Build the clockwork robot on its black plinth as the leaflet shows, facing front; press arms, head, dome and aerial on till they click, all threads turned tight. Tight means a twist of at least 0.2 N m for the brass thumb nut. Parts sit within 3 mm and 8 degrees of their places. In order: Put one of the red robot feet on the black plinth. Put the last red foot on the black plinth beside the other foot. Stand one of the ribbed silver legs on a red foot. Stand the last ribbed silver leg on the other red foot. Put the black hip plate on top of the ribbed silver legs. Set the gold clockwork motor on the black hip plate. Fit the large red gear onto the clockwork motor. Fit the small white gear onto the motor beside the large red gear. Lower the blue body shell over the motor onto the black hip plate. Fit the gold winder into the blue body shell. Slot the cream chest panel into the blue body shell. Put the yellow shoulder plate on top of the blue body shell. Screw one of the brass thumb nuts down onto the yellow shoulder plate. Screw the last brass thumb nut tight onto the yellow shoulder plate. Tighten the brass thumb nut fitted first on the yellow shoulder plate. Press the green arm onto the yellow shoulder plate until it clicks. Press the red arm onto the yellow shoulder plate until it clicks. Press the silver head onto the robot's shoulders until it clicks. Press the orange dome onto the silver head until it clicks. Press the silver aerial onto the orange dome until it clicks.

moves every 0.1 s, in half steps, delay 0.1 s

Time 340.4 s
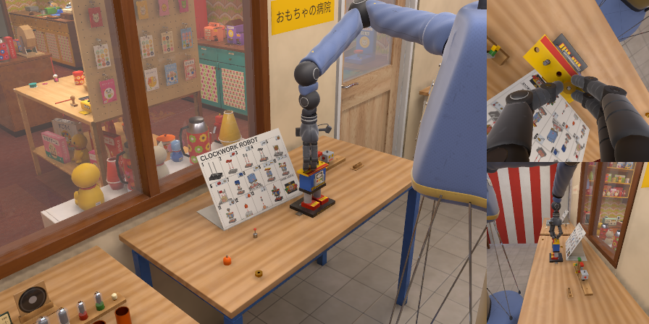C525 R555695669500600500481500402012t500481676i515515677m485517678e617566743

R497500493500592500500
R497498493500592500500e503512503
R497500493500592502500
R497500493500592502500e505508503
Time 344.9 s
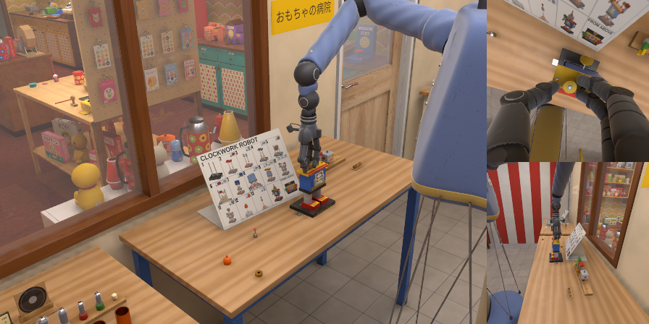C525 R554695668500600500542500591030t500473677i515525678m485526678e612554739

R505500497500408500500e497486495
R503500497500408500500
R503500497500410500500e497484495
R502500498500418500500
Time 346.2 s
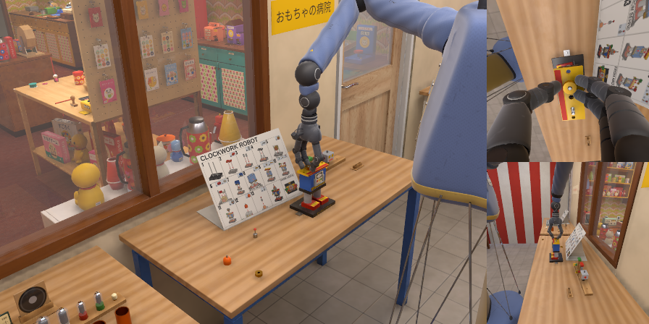C525 R555695668500600500445500584020t500478677i515521678m485521679e610549738

Rt500505500i500495500m500499499
Rt500505500i500495500
Rt500503499i500498499m500495499
Rt500508496i500494497m500491497
Rt500510496i500492497m500489497
Rt500510496
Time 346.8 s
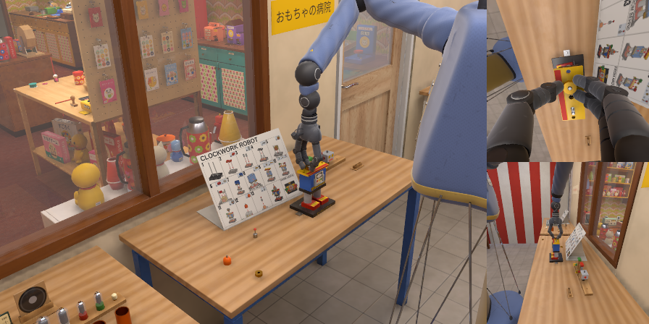C525 R555695668500600500445500584014t500482676i515517678m485520678e610550738

R501500496502510500500t500510496m500490497
R501500496500544500500t500511496m500490497
R501500496500576500500i500492497e505510505
R500500498500590500500t500512495i500491497m500488496
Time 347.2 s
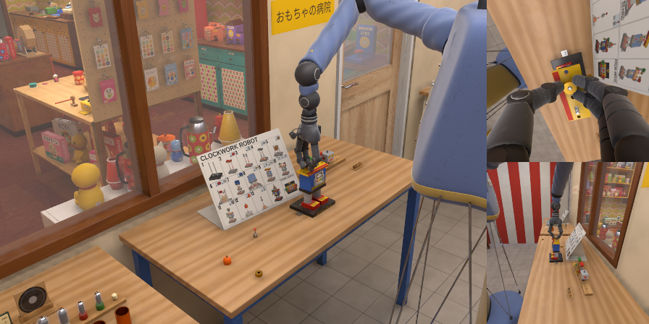C525 R555695668500600500474500596014t500482676i515517678m485520678e610551738

R501500496500592500500t500513494i500490496m500487495
R501500496500592500500e508514508
R501500496500592500500
R503500497500594500500e507512506
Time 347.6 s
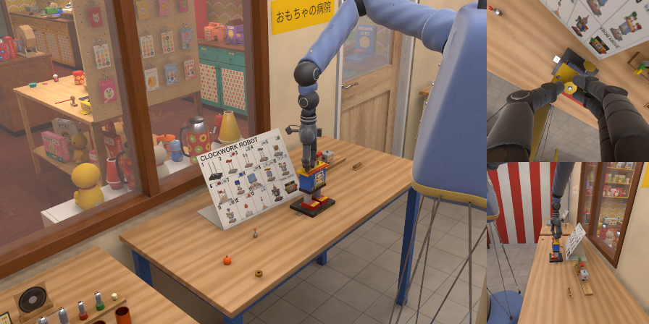C525 R554695668500600500543500590013t500483676i515517678m485519678e612554739

R503500497500594502500
R503498497500592500500
R503498497500592500500e507512506
R503500495500592500500t500514495i500490496m500490497
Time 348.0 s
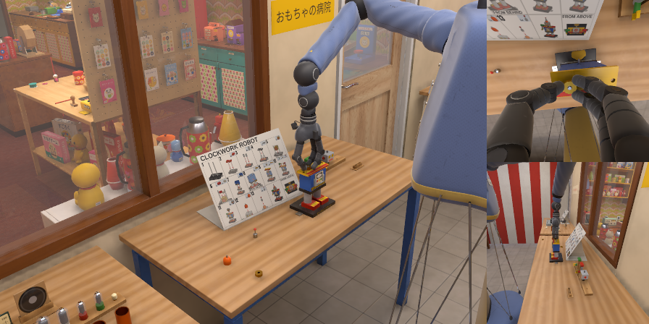C525 R554695669500600500591500541012t500482676i515517678m485518677e613557741

R503498495500594500500e505512503
R503498495500594500500
R501500494500592500500
R501500494500592500500e505512505
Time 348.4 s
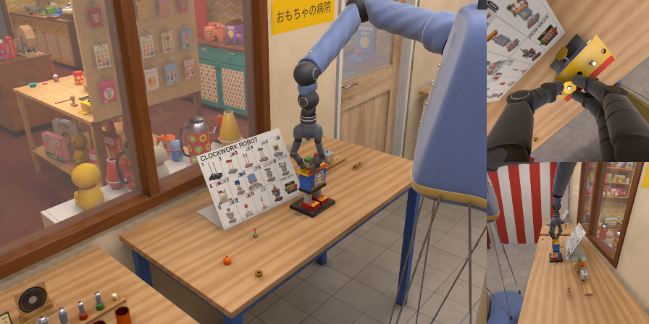C525 R554695669500600500598500479012t500482677i515516677m485517678e614560742

R503500495500592502500
R501500494500592502500e507514504
R501500494500594500500
R502500492500594500500e505512505
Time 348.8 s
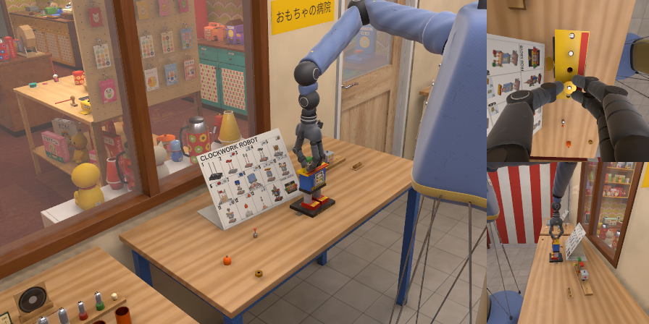C525 R555695670500600500554500416012t500481677i515516677m485517677e616564743

R502500492498592500500e505510503
R502500492498592500500e509510506
R502498492500592502500m500493498e507514504
R500500492500592502500e505512503
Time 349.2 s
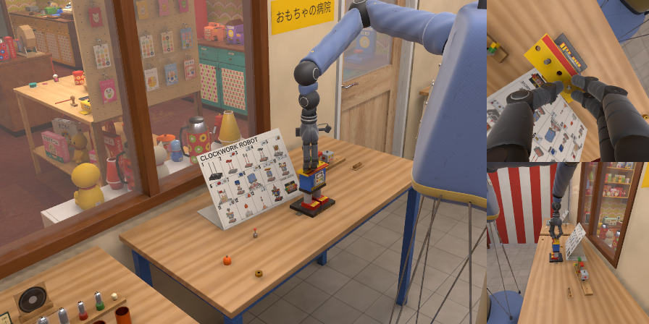C525 R555695670500600500486500401012t500481677i515515677m485517678e617566744

R500500492500594500500e502510502
R500500492500592500500e502510502
R500500492500592502500e507516504
R499500494500594502500e507514504
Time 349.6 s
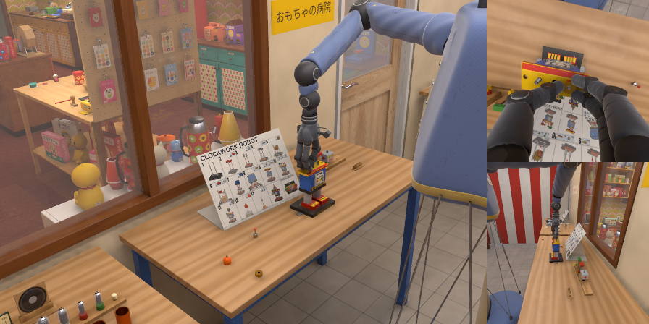C525 R556696669500600501424500434012t500481677i515515677m485517678e618569744

R499498494498594500500
R497500493498592500500t500516493i500492497
R497500493500592502500e505508503
R497498493500592502500
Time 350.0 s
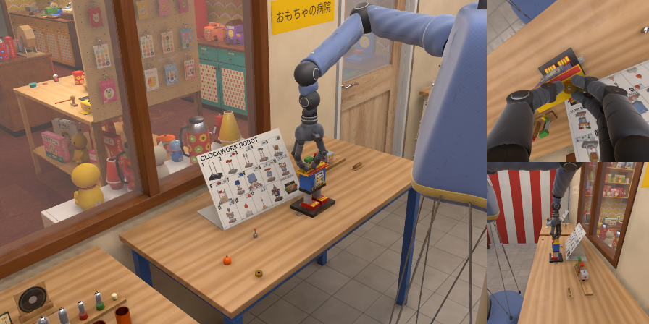C525 R556696669500600500400500500012t500482676i515515677m485517678e619571744

R497498493500588502500
R497500493500558500500
R499500496500520500500
hold
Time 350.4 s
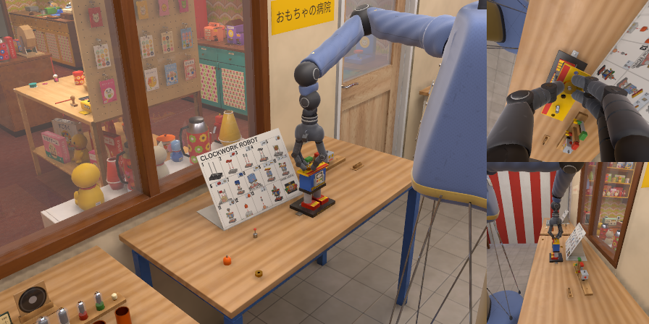C525 R556696668501600500409500542012t500482676i515516677m485518678e619573745

hold
Rt500508497i500495498m500495498
R499498496500498500500t500501500i500499500m500499500
Rt500499500i500501500m500501500
R499498496500492500500t500497500i500502500m500502500
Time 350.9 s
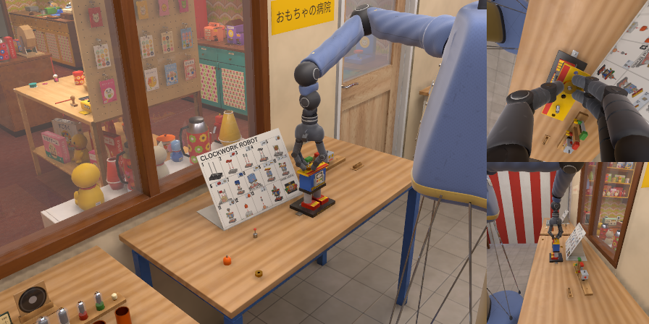C525 R556696668501600500409500541014t500481677i515517678m485519678e619573745

R500498498500460500500t500497500i500504500m500504500e500486500
R500498498500426500500t500494500i500507500m500507500
R500500498500410500500i500507500m500506500
R500502498500408500500t500496500m500503500e502490500
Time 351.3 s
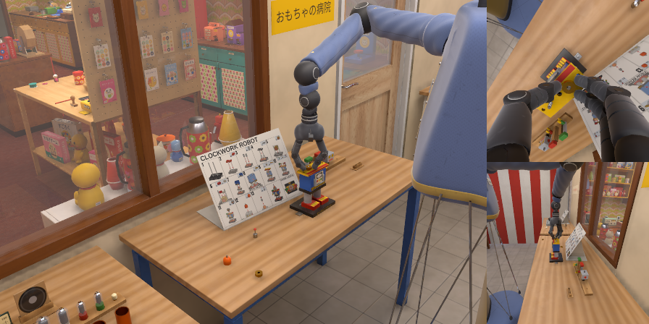C525 R555695668501600500400501503024t500476677i515522678m485524678e619571744

R500500500500410500500
R500498500502408500500
R500498498502408500500e498486500
R500502498500410500500
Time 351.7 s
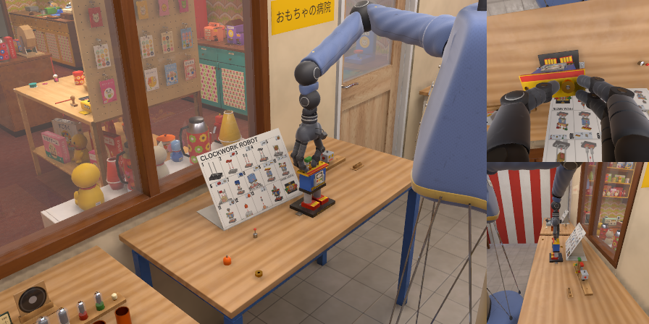C525 R555695669500600500422500437030t500473677i515525678m485526678e619570744

R498500498500408500500e497484497
R500502498500408500500
R498500498502410500500
R498500498502408500500e495488497
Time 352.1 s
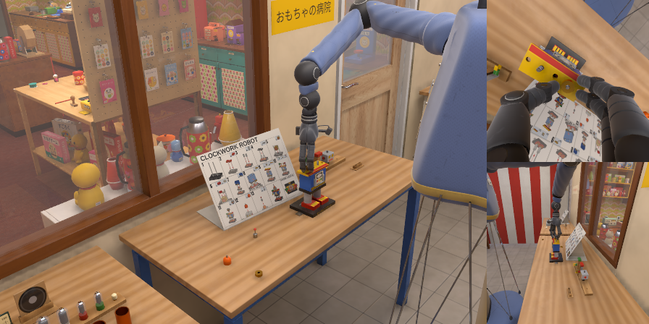C525 R555695669500600500490500400030t500473677i515525678m485526678e618566744

R498500498500408498500
R499500496500410498500e495488497
R499500496500410500500
R501500496500408500500e497486497
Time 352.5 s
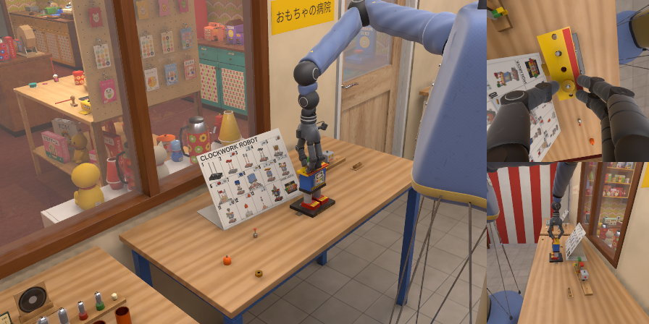C525 R554695669500600500550500413030t500473677i515525678m485526678e616564743

R501500496502408500500
R499500496502408500500e495486497
R501500496500408500500
R501500496500410500500e495486495
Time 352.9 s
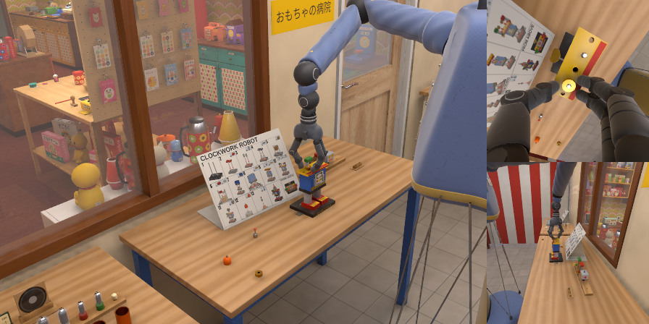C525 R554695669500600500597500476030t500473677i515525678m485526678e615561742

R501500496500408500500
R501500494500406500500e497486497
R503502495500406500500
R503500497502406500500e492484492
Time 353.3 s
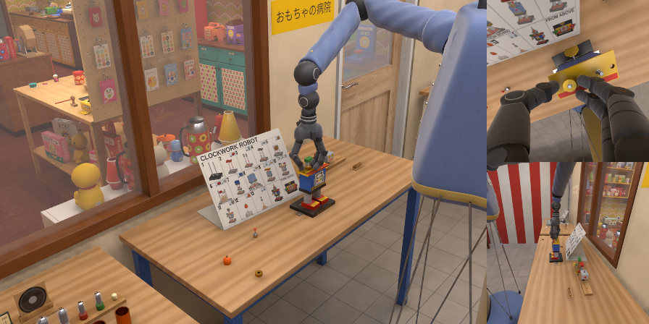C525 R554695668500600500589500546030t500473677i515525678m485526678e613557741

R503500497502408500500
R501500496500410500500
R503500497500408498500e497486497
R503500497500408498500
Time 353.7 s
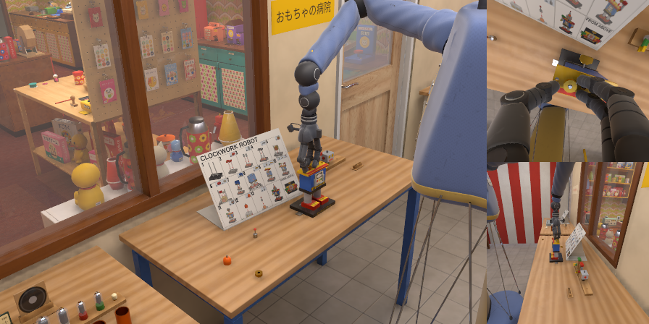C525 R555695668500600500545500589030t500473677i515525678m485526678e612555740

R501500496500408500500e497482495
R503502497500408500500
R503500497500410500500
R504500499500414500500e499484496
